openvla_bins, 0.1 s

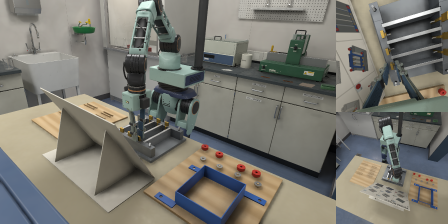R -119 90 893, -3 92 40, 64 -29 71, 22. Base. Camera 521, 3 -92 -40

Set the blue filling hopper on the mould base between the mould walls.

128 121 125 128 123 126 41 128 128 128
